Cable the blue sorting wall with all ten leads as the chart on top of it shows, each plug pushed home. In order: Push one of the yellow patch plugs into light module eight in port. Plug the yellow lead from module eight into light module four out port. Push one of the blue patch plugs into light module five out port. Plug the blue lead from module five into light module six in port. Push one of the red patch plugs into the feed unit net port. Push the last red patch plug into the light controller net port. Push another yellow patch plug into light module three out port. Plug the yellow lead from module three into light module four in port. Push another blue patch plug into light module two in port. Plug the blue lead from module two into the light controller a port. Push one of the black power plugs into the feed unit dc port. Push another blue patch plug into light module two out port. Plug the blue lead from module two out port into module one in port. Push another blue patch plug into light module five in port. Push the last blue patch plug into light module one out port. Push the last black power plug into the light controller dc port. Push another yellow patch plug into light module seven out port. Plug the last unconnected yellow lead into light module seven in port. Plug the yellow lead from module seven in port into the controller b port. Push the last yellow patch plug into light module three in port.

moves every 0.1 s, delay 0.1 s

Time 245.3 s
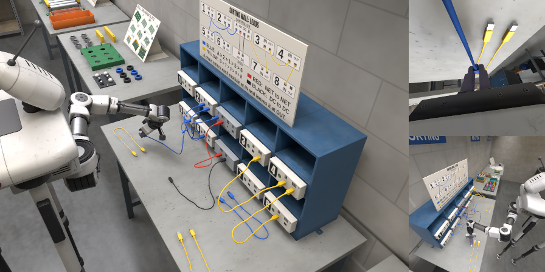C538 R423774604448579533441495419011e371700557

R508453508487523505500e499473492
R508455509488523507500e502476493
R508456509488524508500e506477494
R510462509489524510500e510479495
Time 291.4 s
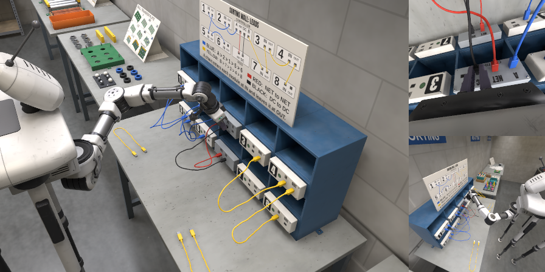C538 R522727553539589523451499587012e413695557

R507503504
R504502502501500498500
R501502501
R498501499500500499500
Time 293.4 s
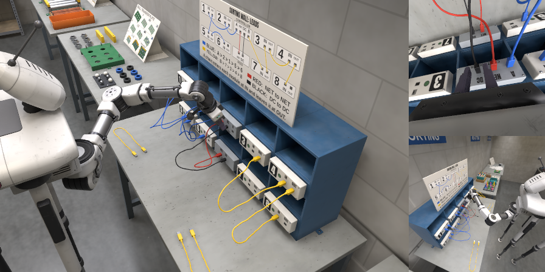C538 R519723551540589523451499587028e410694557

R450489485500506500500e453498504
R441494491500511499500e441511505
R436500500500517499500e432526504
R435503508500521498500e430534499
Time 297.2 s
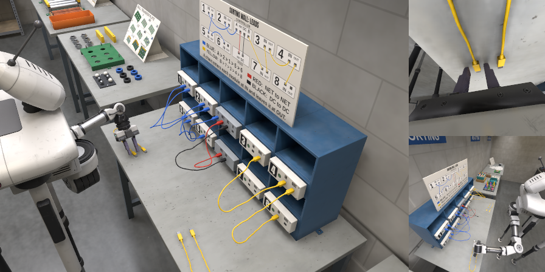C538 R413790583530586459580500559032e339745537

R500503500
R500503500500500500468e500497502
hold
hold
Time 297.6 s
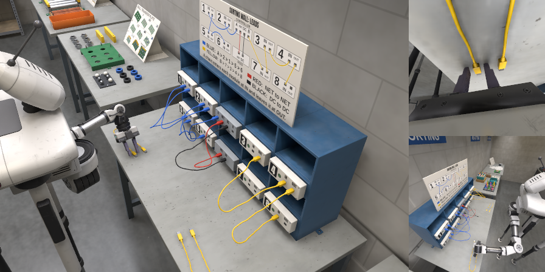C538 R413791583530586459580500559032e339745537

hold
hold
hold
hold
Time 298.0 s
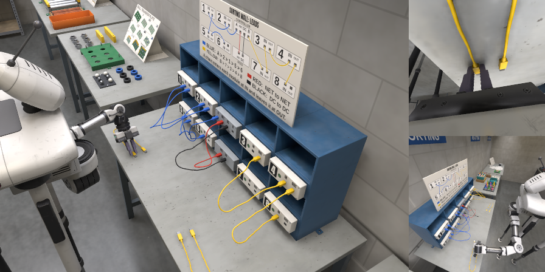C538 R413791583530586459580501559014e339744537

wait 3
R502492500
R502480500
R504466496500499500500
R508457490500498500500e495483502
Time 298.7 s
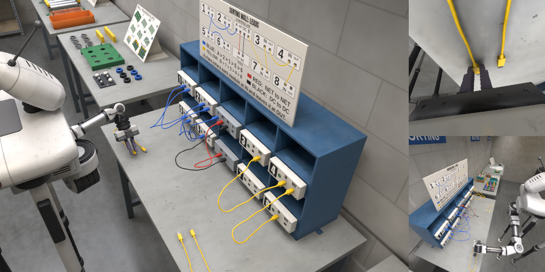C538 R414788583530586459580500560014e338743537

R515452481500495500500e492481500
R521450473500493500500e492481499
R525450468499491500500e493483499
R527450467499491500500e497482502
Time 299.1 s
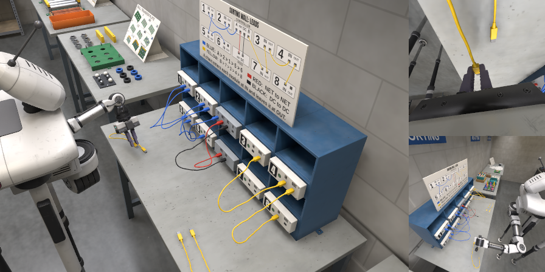C538 R419770576532587462576500564014e335736537

R529452465499490500500e498481503
R532455463500490499500e500480504
R534460461500490499500e503479506
R536463459499489500500e507476509
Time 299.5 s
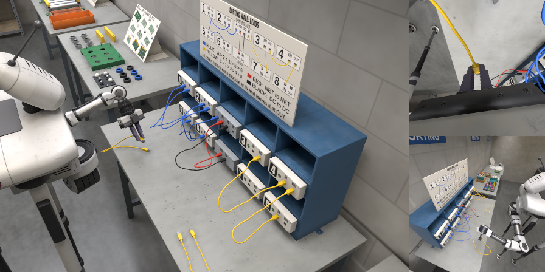C538 R430751562537587467567500574014e334728538

R538466458499489500500e512475512
R539468457499489500500
R540470457499489499500e518471514
R540471457500488499500e522465514
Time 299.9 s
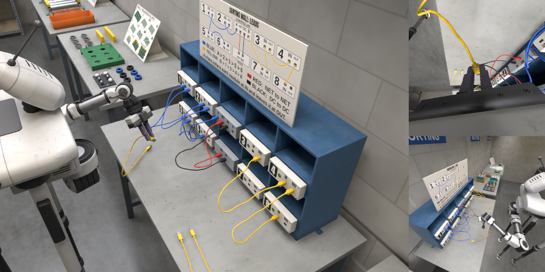C538 R445737545541587473555500584014e339718543

R540472456500488499500e525459513
R541474455499488499500e530455512
R540478455499487499500e534452509
R540483456499487500500e538452507
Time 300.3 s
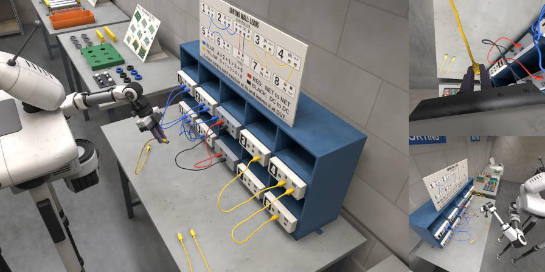C538 R461726527545587480540500592014e349702548

R539489456500486500500e542452504
R538494456500486500500e551466508
R537497456500485499500e562482512
R538501458499484499500e572494514
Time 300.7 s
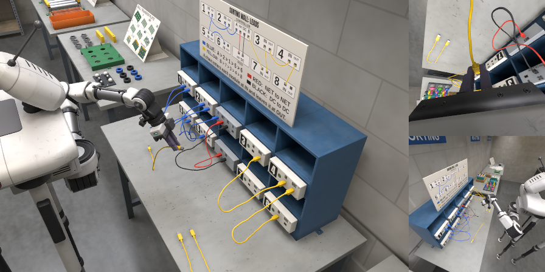C538 R477721510548587490522500598014e366683550

R539512463499483500500e578499510
R540523470499482500500e580509507
R537538485500481500500e571523506
R533550499500481500500e555524502
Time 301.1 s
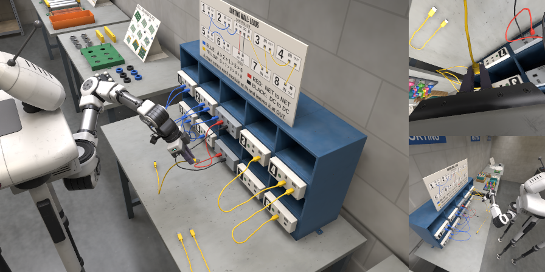C538 R492725495549587501499500600014e396683555

R528558511500482500500e537520500
R525559516500483500500e528518500
R525555519500485500500e525520500
R527550520500487500500e525520498
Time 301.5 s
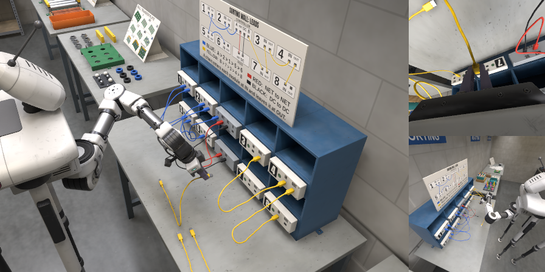C538 R504746496548587513475500597014e415691555

R530541521500489500500e524520497
R532534521500490500500e523518496
R534529521500491500500e524517494
R536526520500493500500e525517492
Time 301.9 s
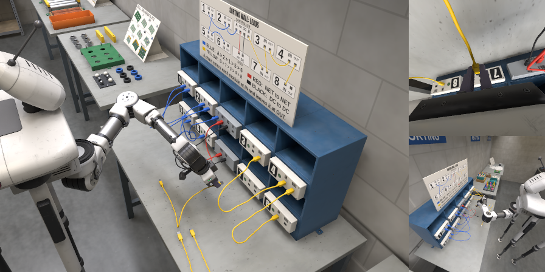C538 R516763503546587520460500591014e425699554

R537522514500494500500e527516490
R536518507500495500500
R534512496
R531507488
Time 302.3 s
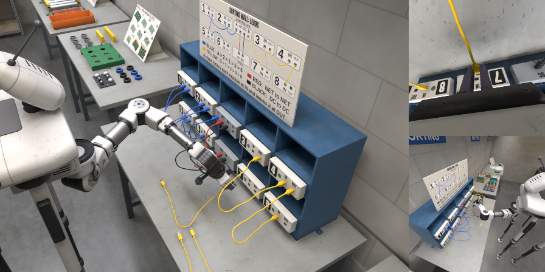C538 R531772508544587524452500588014e436705550

R526504484
R522503485e522502485
R517502487
R513501489
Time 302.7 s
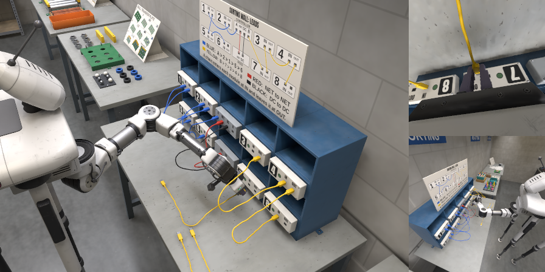C538 R542774503543587524451500587014e447709544

R508500493
R504500497
R502500499
hold
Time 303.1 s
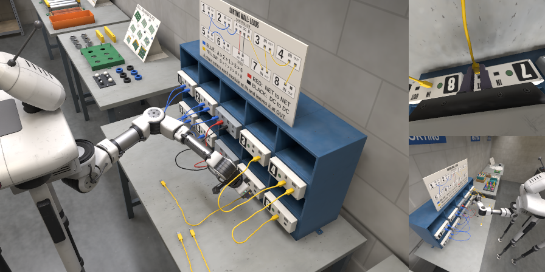C538 R546775500544587524451500587014e450709541

hold
hold
R502500502501499499500
R505500504502499499500
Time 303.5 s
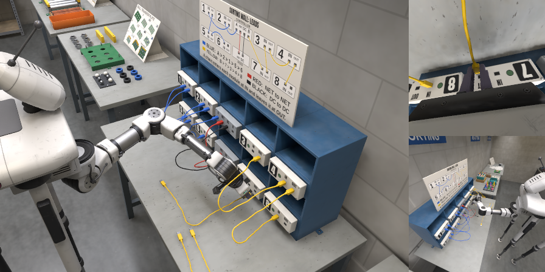C538 R547775500544587524451500587014e451709541

R506500504
R506500504
R506500504
R506500504
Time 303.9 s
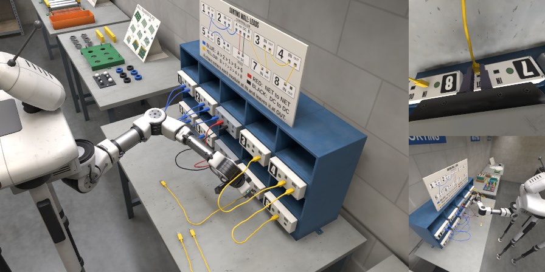C538 R549775501544586526450499587014e452709540

R507500503
R507501504
R509501505501500499500e503497497
R511501506501500498500
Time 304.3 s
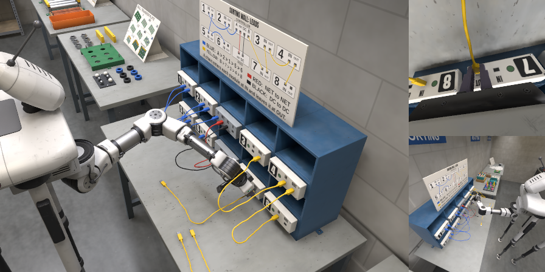C538 R551774503544586526450499587014e452710539

R511502506
R513502507
R513502508
R511502507501500497500
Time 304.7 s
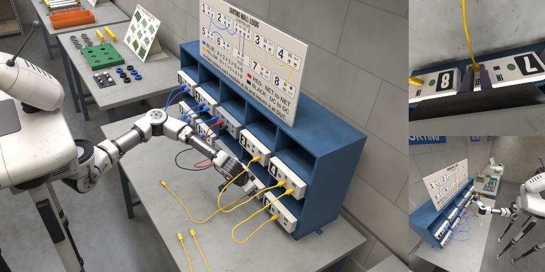C538 R552774503543586526450499587014e453709539

hold
R511502506
R508502504501500497500
R504501502
R501501500500500498500
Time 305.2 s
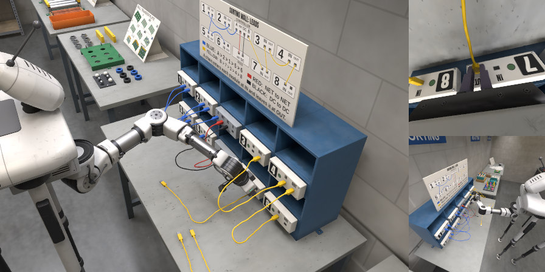C538 R552774503543586526450499587014e453709539

R498501499
hold
R498500499500500500500
hold
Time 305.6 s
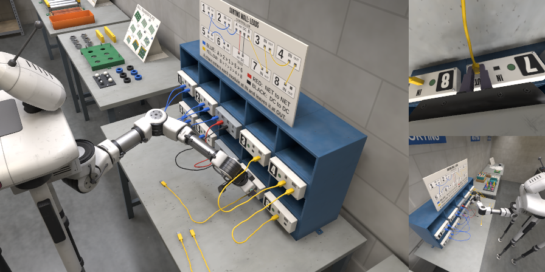C538 R552774503545585526450499587014e453710540

hold
R500500500500500500500
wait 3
R499500500500500500514
hold
hold
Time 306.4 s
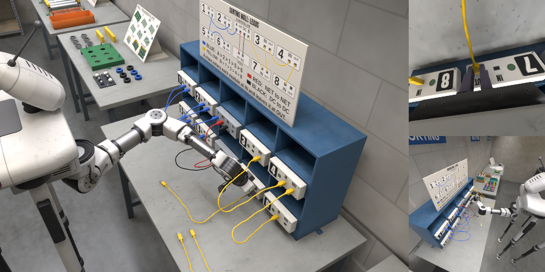C538 R552774503545585526450499587014e453710539

hold
R498497499
R493491496500500501500
R485485494499500501504
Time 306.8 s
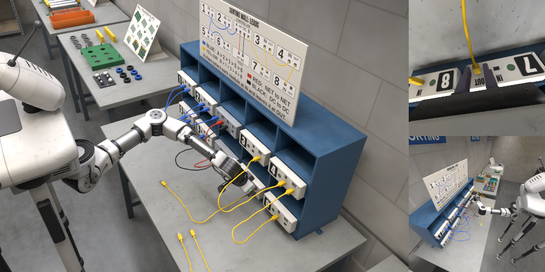C538 R552774503545585526450499587028e452710540

R476483493499500501500
R467485495499499501500e482486512
R461488501499498501500e477487515
R459491508499496501500e472487517
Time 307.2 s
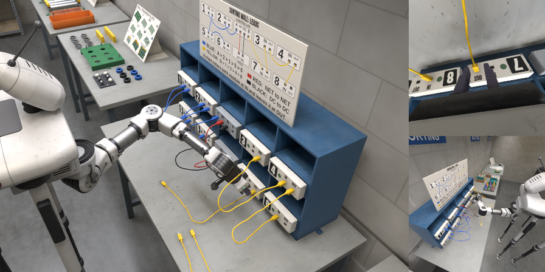C538 R543768501544586526450500587032e448706543

R462493514499495501500
R468495515500495501500
R478496512500496500500
R487498507
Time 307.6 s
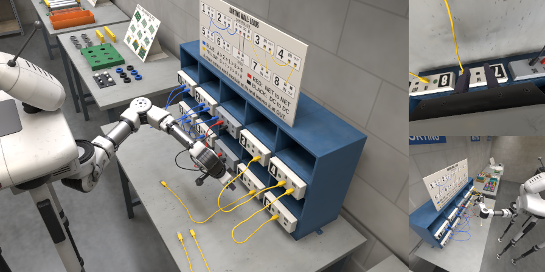C538 R528765505542587528445500584032e437702549

R493499504500499500500
hold
R499500501
hold
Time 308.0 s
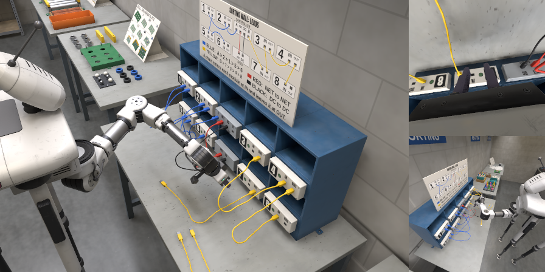C538 R524764507541586528443500582032e433701551

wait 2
B498500500
B487500500
B470500499
B455500499
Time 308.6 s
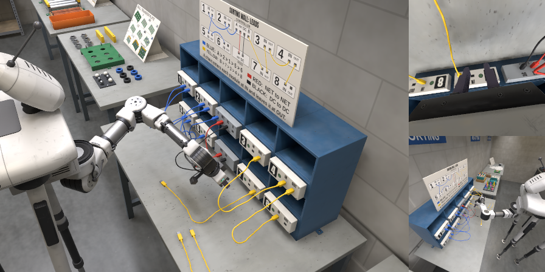C538 R522765506541587528443500582032e432701550

B448501499
B451501499
B463501499
B481500500
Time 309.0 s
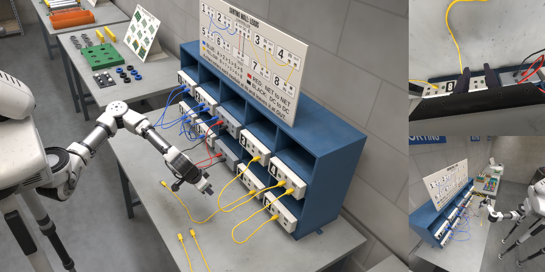C538 R504764495542586528444500583032e416701541

hold
R502502501500499501500
hold
R499499500500500500500
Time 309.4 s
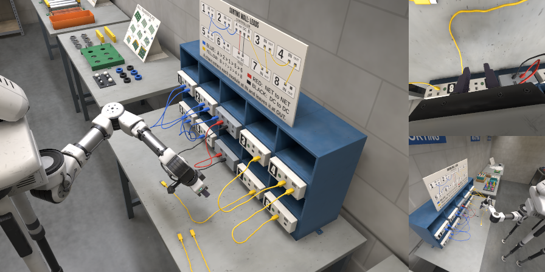C538 R502765494541587529443500582032e411701538

hold
hold
hold
hold
R496500495500495500500
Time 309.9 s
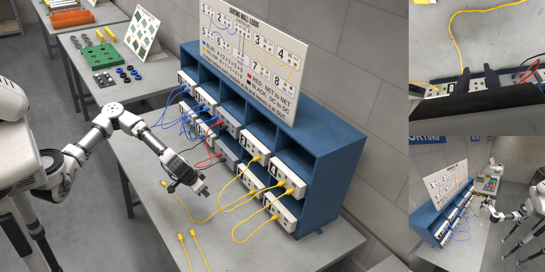C538 R502764495541587528443500582032e412701538

R491501489500488500500
R486502480500481500500
R482503475500476500500e528499483
R478504470500471501500e534500478
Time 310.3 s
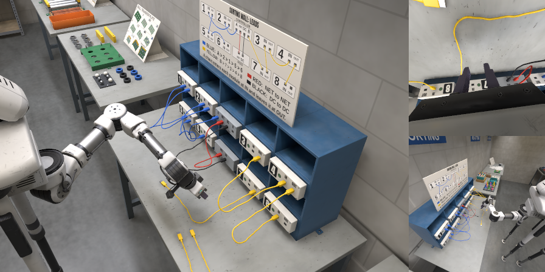C538 R499765491537587534432500573032e416702536

R476505467500468501500e537501474
R478507465500466501500e539491467
R482509465500466500500e537484463
R493513465499466500500e538490458
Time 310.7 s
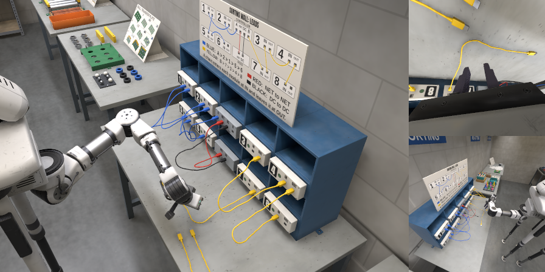C538 R490767478519587546408500539032e430701526

R502520466498467500500e535498459
R507527472498472500500e530505463
R507530481499479500500e522512473
R504526491499488500500
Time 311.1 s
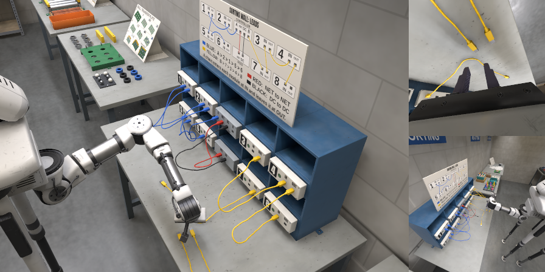C538 R489774465498587549400500495032e444698510

R502519498
R501511501
R500506501500500500500
hold
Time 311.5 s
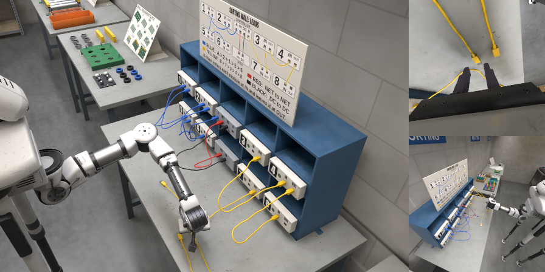C538 R490782463492588548401500484032e447703507

hold
hold
R499508503501500500500
R499516506503500500500
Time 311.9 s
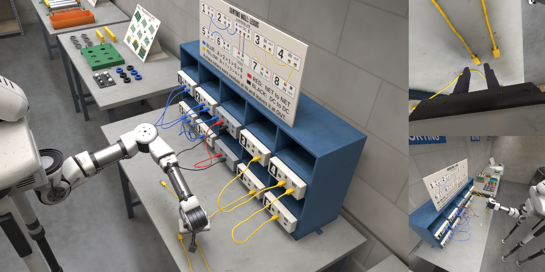C538 R490783463492587548401500484032e447704507

R499519507
R499516504502500500500
R499514502e502506498
R500512501e503504496
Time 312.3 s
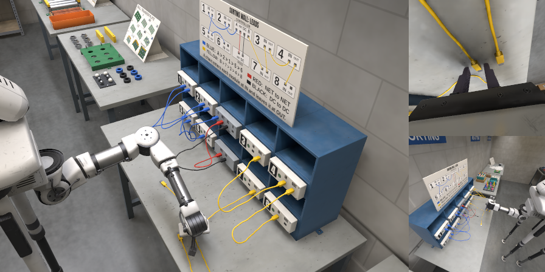C538 R490790465492586551401500484032e448707506

R500507501
hold
R500504500500500500468
hold
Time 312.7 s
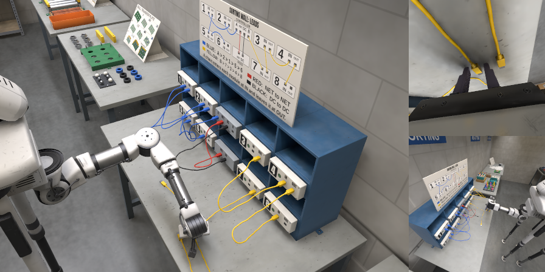C538 R490791465492586551401500484032e449708506

hold
hold
hold
R500505501499500500500
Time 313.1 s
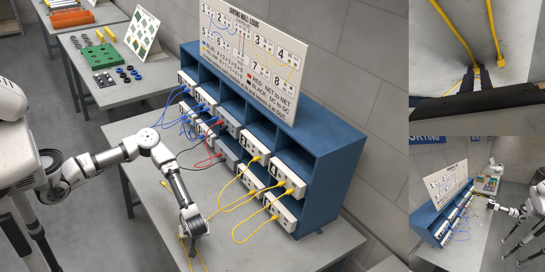C538 R490791465492585552401500484014e449708505

hold
hold
R500494503
R500483506
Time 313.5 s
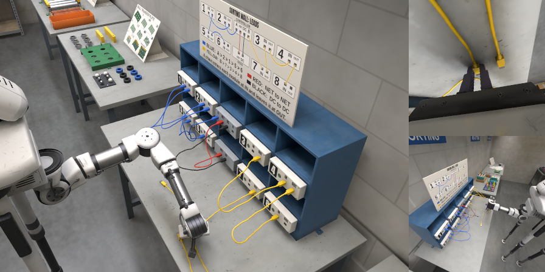C538 R490791465492586551401500484014e449708505

R499470512500504500500
R497462519500509500500e482471518
R496461532499518500500e470465529
R498464542499527500500e459465537
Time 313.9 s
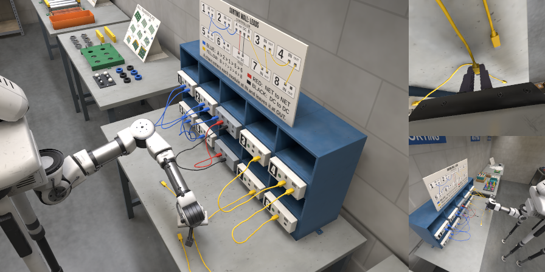C538 R489779471496586551400500492014e445701510

R505472544499532500500e456472537
R513481539499534500500e458480532
R522490534500535500500e463497530
R527495531500536500500e467512529
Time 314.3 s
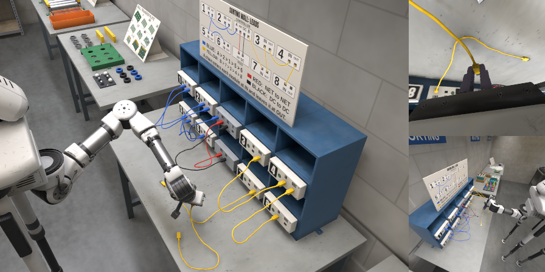C538 R492769487518587546407500536014e428690524

R532498530501535499500
R535500529501533499500
R538503525500527499500
R540506522500520500500e499512504
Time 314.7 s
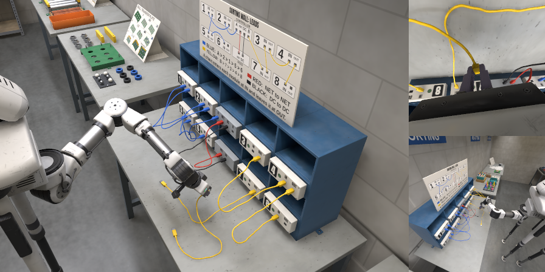C538 R505769499537587534433500574014e416694534

R542508519500514500500e510511497
R542510515500510500500e517513493
R539509511500507500500e519513491
R536508508500504500500
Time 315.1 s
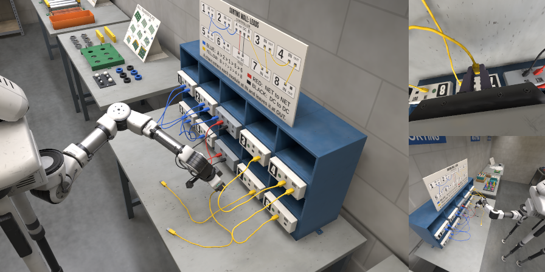C538 R522772506542587526448500585014e418699534

R533506505500502499500
R530505503500501499500
R524503501
R518502500
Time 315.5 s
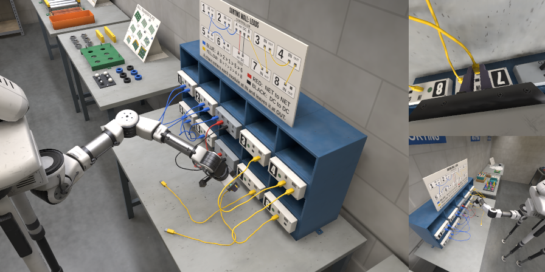C538 R535774509544587524451500587014e426704530

R511501500
R506501501
hold
hold
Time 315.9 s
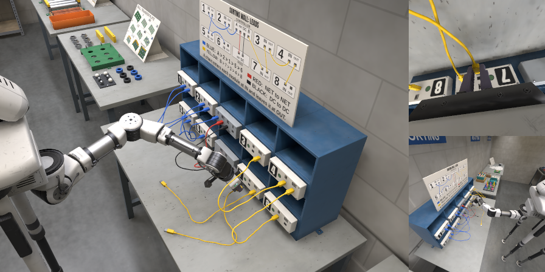C538 R539775509544586524451500587014e430707527

R500500500
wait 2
R505500501501500500500e504497496
R509500502502500499500
R509499503
R507500503
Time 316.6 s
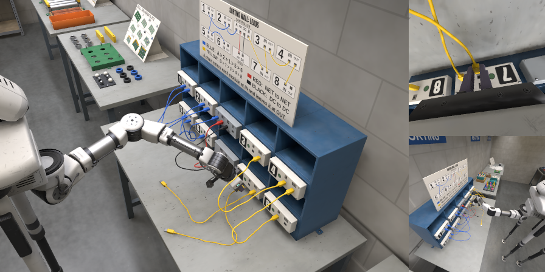C538 R541775509544586526451499587014e431706526

R506499503
R506500503
R506500504
R506500503
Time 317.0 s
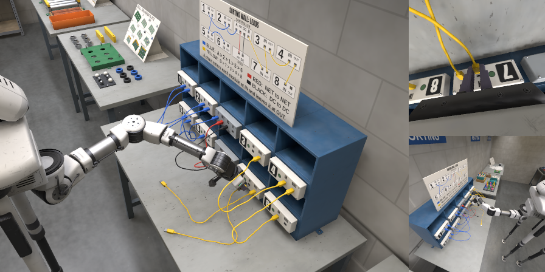C538 R543775511545586526451499587014e433707525

R506500503
R506500503
R508501505
R510502506501500499500
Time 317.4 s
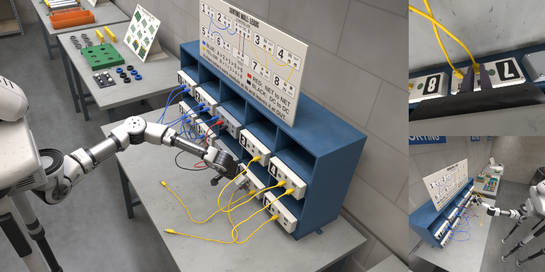C538 R545774512544586526451499587014e434708524

R510502506
R512502507501500498500
R511502506501500498500
R510502506
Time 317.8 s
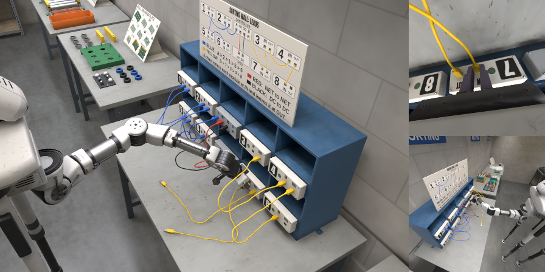C538 R547774513544586526451499587014e436709522

R511503506501500497500
R510502506
R507502504e501497499
R503502502501500498500
R500501500500500499500
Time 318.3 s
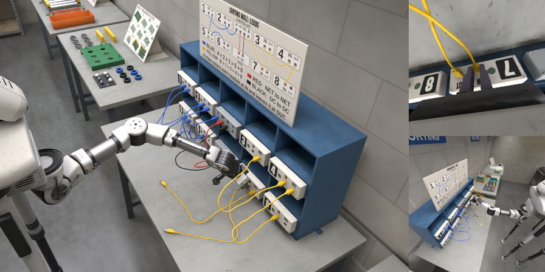C538 R547774513544586526451499587014e436709522

R498501499
R497501498
hold
hold
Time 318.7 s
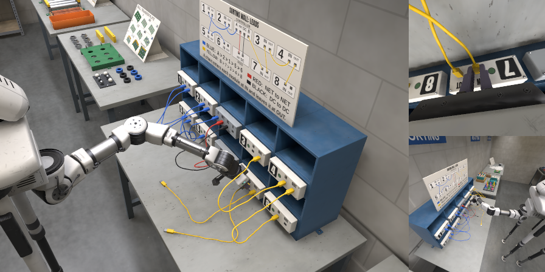C538 R547774513545585526451499587014e435708523

R500499500500500500500
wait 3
R499499500500500500514
hold
hold
